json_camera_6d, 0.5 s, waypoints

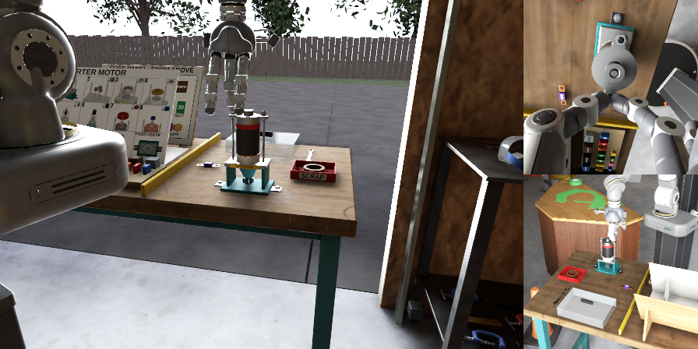R -64 -168 820, -1 94 33, -11 33 -94, 0, tips 0 -14 174, 30 113 166, 0 9 176, -30 111 167. Base. Camera 329, 1 -94 -34
{"arm": {"position": [-0.064, -0.168, 0.820], "rotation": [0.994, 0.046, -0.098, -0.108, 0.332, -0.937], "gripper": 0.000, "thumb": [0.000, -0.014, 0.174], "index": [0.030, 0.113, 0.166], "middle": [0.000, 0.009, 0.176], "ring": [-0.030, 0.111, 0.167]}, "base": [0.000, 0.000, 0.000]}

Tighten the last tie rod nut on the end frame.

{"arm": {"position": [-0.066, -0.165, 0.822], "rotation": [0.994, 0.048, -0.103, -0.113, 0.333, -0.936], "gripper": 0.007, "thumb": [0.000, -0.017, 0.174], "index": [0.030, 0.112, 0.168], "middle": [0.000, 0.012, 0.176], "ring": [-0.030, 0.111, 0.168]}, "base": [0.000, 0.000, 0.001]}
